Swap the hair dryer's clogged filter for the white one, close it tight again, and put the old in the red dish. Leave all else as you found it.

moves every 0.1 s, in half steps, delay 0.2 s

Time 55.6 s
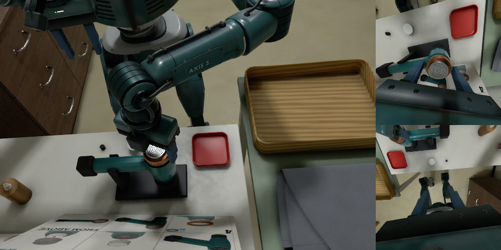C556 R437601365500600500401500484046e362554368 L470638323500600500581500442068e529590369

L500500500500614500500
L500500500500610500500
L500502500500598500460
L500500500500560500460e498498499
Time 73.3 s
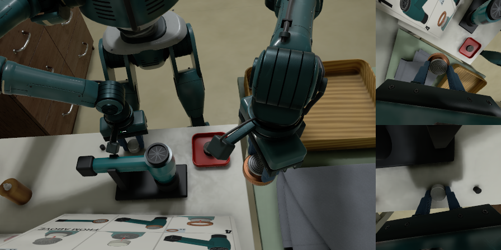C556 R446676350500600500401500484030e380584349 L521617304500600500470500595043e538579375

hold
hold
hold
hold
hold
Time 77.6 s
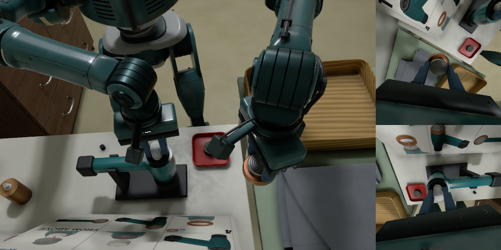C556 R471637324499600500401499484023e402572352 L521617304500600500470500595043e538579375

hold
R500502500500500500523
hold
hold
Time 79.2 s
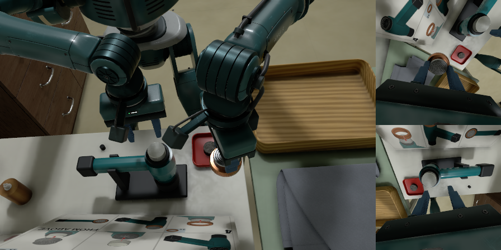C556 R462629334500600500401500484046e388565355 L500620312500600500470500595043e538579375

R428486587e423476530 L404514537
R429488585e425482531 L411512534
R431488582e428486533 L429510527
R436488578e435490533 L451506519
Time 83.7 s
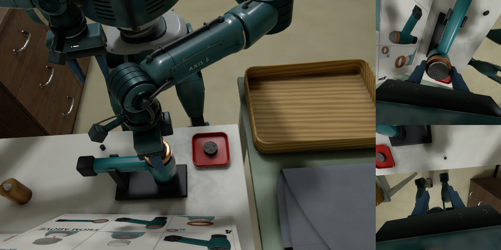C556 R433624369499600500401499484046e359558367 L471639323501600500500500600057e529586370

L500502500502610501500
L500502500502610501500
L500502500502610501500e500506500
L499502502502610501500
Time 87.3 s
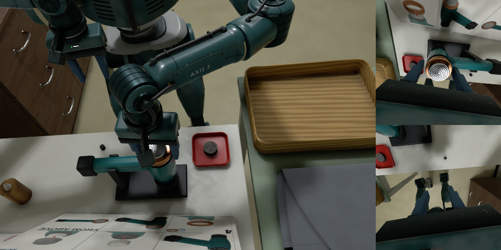C556 R433624369499600500401499484046e359558368 L471640323500600500400500491068e529592369

L500498500500392500500
L502502501500392500500
L500500500498392499500
L498500499499394497500
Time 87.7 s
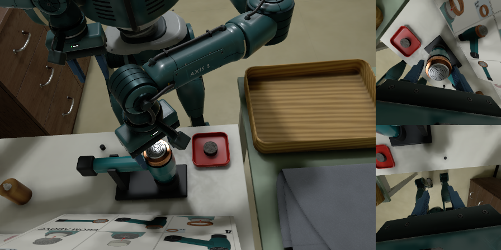C556 R433624369499600500401499484046e359558368 L471639323500600500436500423068e530592369

L500500500501394498500e499490502
L500500500500392500500
L500498500500392500500
L500500500500392500500
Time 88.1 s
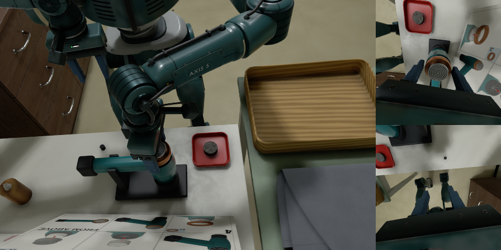C556 R433624369499600500401499484046e359558368 L471639323500600500510500400068e529591369

L500502500500392500500
L500502500500394500500e500492500
L500500500501394498500
L500498500501392498500
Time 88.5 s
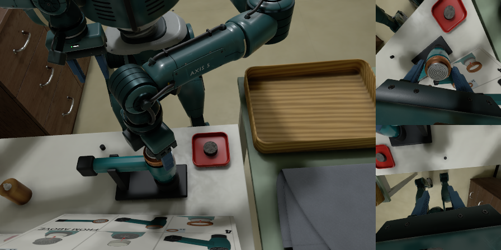C556 R433624369499600500401499484046e359558368 L471639323500600500578500437068e529590369

L500500500500392500500
L500500500500396500500e500494500
L500500500500400500500
L500500500498424499460
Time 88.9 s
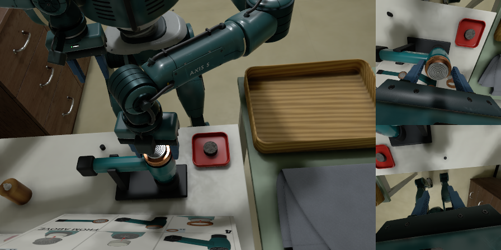C556 R433624369499600500401499484046e359558368 L471639323500600501599500511068e529589369

L502500501498462499460
L500500500500490500460
L500500500500500500490
L500500500500522500490
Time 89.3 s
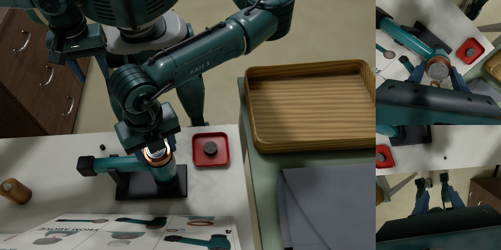C556 R433624369499600500401499484046e359558368 L471639323500600500590500544058e529589370

L500500500500560500490e498500499
L500500500502590501500
L500500500502602501500
L500500500500606500500e500502500
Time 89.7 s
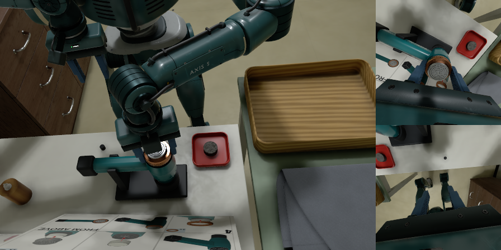C556 R433624369499600500401499484046e359558368 L471639323500600500599500517058e529589369

L500500500500606500500
L500500500502608501500
L500500500502608501500e500504500
L502500501501608503500
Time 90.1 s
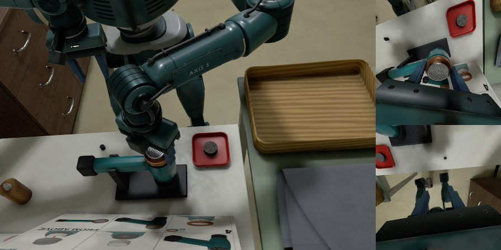C556 R433624369499600500401499484046e359558368 L471640323501600500582500443057e529590369

L502500501501608503500
L500500500502608501500e500502500
L499500502500608500500
L499500502502606501500
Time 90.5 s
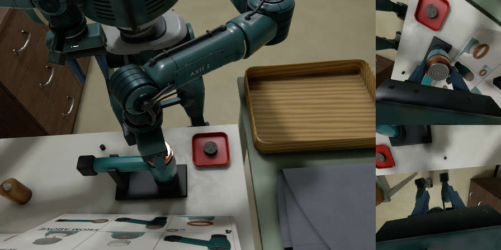C556 R433624369499600500401499484046e359558368 L471640323500600500516500401057e529591369

L502500501502606501500
L502500501502608501500e498500499
L502500501502608501500
L500500500500608500500
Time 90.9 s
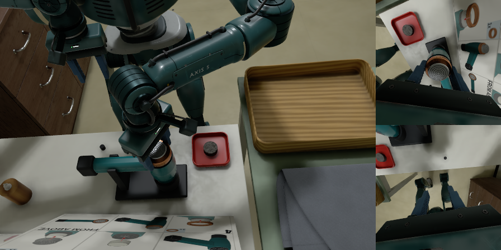C556 R433624369499600500401499484046e359557367 L471640323500600500434500425057e529592369

L500500500500608500500e498502499
L500500500500606500500
L500500500502600501500
L500500500502576501500
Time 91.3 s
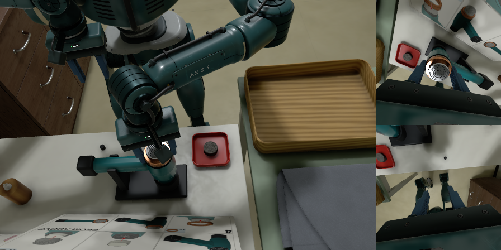C556 R433624369499600500401499484046e359557367 L471640323500600500400500494057e529593369

L500500500500538500500
hold
hold
L500500500500500500511
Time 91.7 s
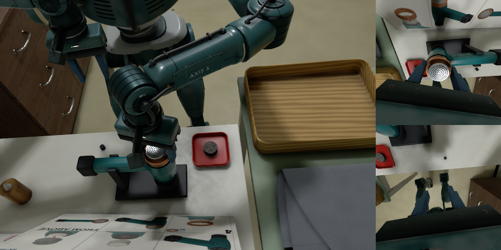C556 R433624369499600500401499484046e359557367 L471640323500600500404500529057e529593369

hold
hold
hold
L500500500500494500500e500494500
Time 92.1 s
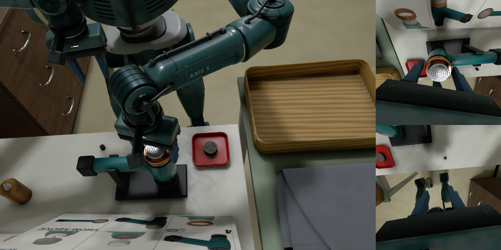C556 R433624369499600500401499484046e359557367 L471640323500600500404500529068e529593369

L500500500500460500500e500494500
L500500500500424500500
L500500500500402500500e500498500
L500500500500396500500
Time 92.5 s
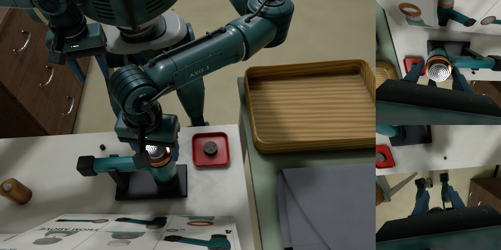C556 R433624369499600500401499484046e359557367 L471640323500600500400500501068e529593369

L500498500500394500500
L500500500501392498500e499492502
L500500500501392498500
L500500500498392499500
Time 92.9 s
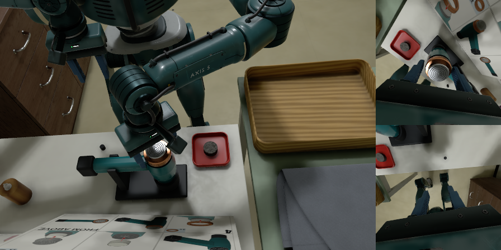C556 R433624369499600500401499484046e359558368 L471640323500600500429500430068e529592369

L500498500498392499500
L500500500500392500500e500492500
L500500500500394500500
L500500500501394498500
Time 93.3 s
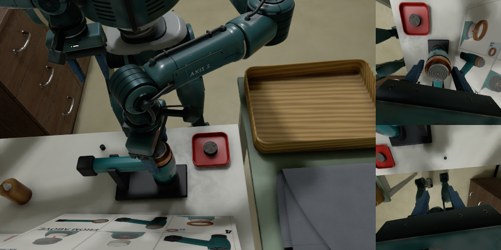C556 R433624369499600500401499484046e359558368 L471640323500600500500500400068e529591369

L500502500501392498500
L500500500500392500500e500496500
L502500501500392500500
L502500501500394500500
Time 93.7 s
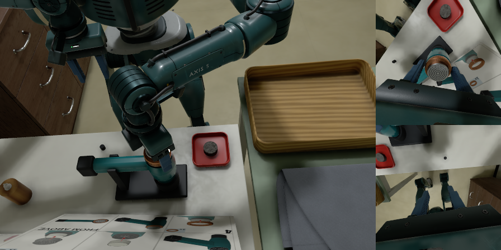C556 R433624369499600500401499484046e359558368 L471640323501600500564500423068e529591369

L500500500500394500500e498496499
L500500500500394500500
L498500499500396500500e499488502
L500500500500406500460
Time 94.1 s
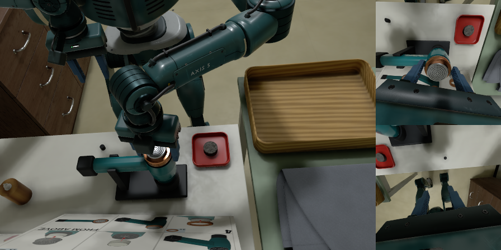C556 R433624369499600500401499484046e359558368 L471640323500600500600500491068e530590369

L500500500501442498460
L500500500500480500460
L500500500500498500460
L500500500500508500490
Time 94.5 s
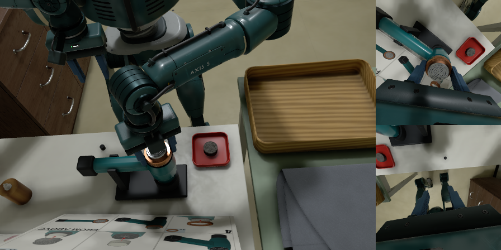C556 R433624369499600500401499484046e359558368 L471640323500600500590500544058e529589370

L500500500500542500490
L500500500500580500490
L500502500499602502500
L500502500501610503500e503504499
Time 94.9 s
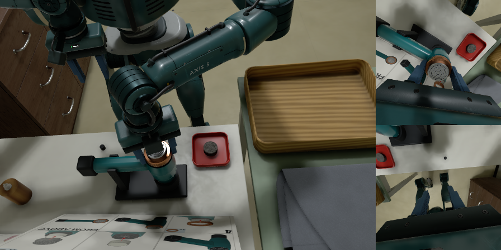C556 R433624369499600500401499484046e359558368 L471640323500600500597499525058e529589370

L500500500502612501500
L500502500502612501500
L500500500502612501500
L500500500501612503500e502502501
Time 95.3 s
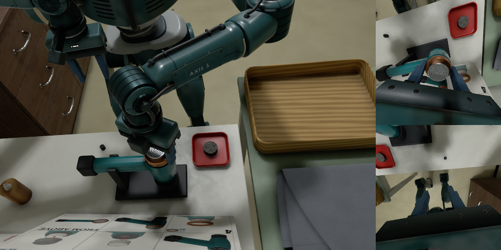C556 R433624369499600500401499484046e359557367 L471640323501600500585499447058e529590369

L502502501501612503500
L501502503502612501500
L500502500502610501500e498502499
L500502500502612501500
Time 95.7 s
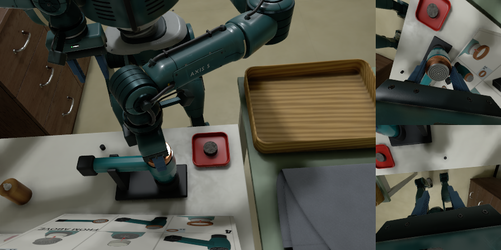C556 R433624369499600500401499484046e359558368 L471640323500600500509500400058e530592369

L502502501502612501500
L502502501500612500500
L502502501500612500500e500500500
L500502500500608500500
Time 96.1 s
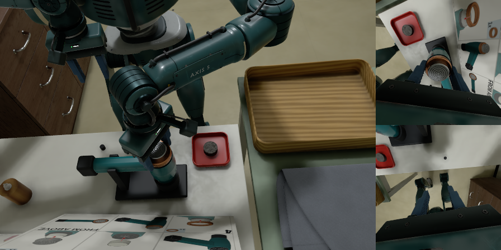C556 R433624369499600500401499484046e359558368 L471640323500600500433500426058e530593369

L500500500500592500500
L500500500500576500500
L501502498500562500500
L500502500500554500500e498498499
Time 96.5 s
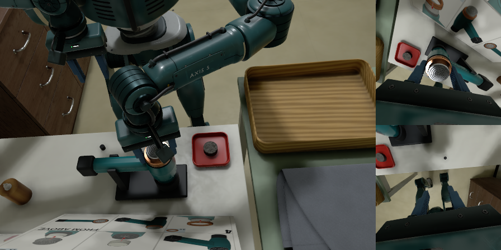C556 R433624369499600500401499484046e359558368 L471640323500600500402500479058e529593369

L500502500500554500500
L500502500500554500500
L500502500500536500500
hold
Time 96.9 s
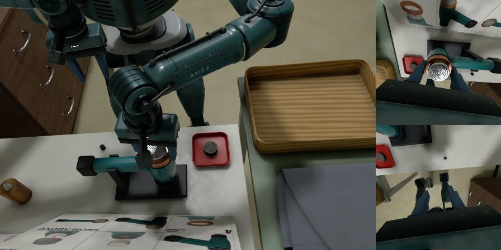C556 R433624369499600500401499484046e359558368 L471640323500600500402500518059e529593369

L500502500500504500500
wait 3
L500502500500506500500
L500502500500522500500
L500502500500538500500
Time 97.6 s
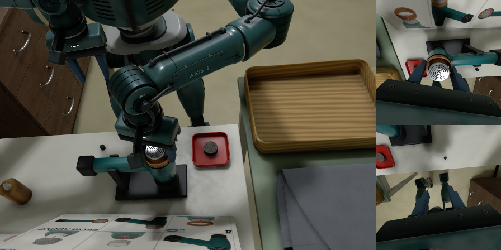C556 R433624369499600500401499484046e359558368 L471640323500600500404500528058e529593369

L502502501500532500500
hold
hold
L502502501500504500518
